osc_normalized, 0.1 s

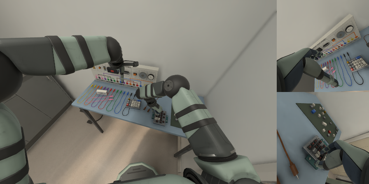R 487 -191 53, 4 10 -99, -41 -91 -11, 14, tips 12 20 105, 13 58 105, 5 36 60, -9 34 55. L 571 27 360, 0 0 -100, -100 0 0, 81, tips 13 10 103, 18 -89 104, 3 -89 105, -11 -90 102. Base. Camera 134 -10 685, 67 -9 -73, -13 -99 0

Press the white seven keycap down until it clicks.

[-0.003, 0.004, 0.003, 0.000, 0.000, 0.000, 0.64, 0.000, 0.000, 0.000, 0.000, 0.000, 0.000, 0.000, -0.001, 0.009, 0.000, 0.000, 0.000, 0.000, 0.000, 0.000, 0.000, 0.000, 0.000, -1.00, 0.000, 0.000, 0.000, 0.000, 0.000, 0.000, 0.000, 0.000, 0.000, 0.000, 0.000, 0.000, 0.000, 0.000, 0.000]
